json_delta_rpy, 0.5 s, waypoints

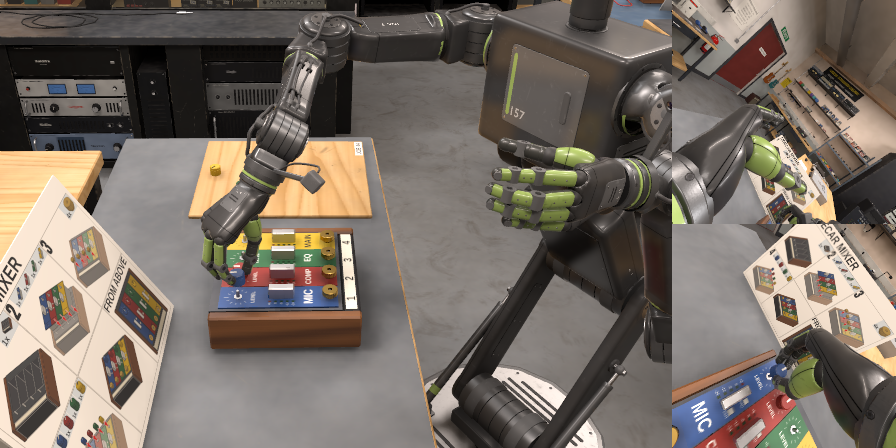R 655 -75 127, 0 1 -100, 100 9 0, 16, tips 15 31 124, 24 62 125, 6 61 125, -10 43 56, -22 42 51. L 469 256 419, 63 -77 9, -76 -64 -13, 96, tips 15 12 123, 21 -106 124, 4 -106 125, -13 -107 122, -28 -104 102. Base. Camera 1007 710 782, -47 -69 -55, -83 56 2

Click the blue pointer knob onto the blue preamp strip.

{"right": {"position": {"x": -0.7, "y": -2.0, "z": -10.7}, "rotation": {"roll": 0.0, "pitch": 0.0, "yaw": 0.3}, "grip": 0.01, "thumb": {"thumb_x": 0.9, "thumb_y": 13.8, "thumb_z": -4.0}, "index": {"index_x": -0.7, "index_y": -5.1, "index_z": -1.1}, "middle": {"middle_x": -0.2, "middle_y": -8.6, "middle_z": -3.7}, "ring": {"ring_x": -0.5, "ring_y": -0.5, "ring_z": 0.6}, "little": {"little_x": 0.4, "little_y": 0.0, "little_z": 0.0}}, "left": {"rotation": {"roll": 0.0, "pitch": -0.1, "yaw": 0.0}}, "base": {"forward": 0.0, "left": -0.1, "turn_left": 0.0}}
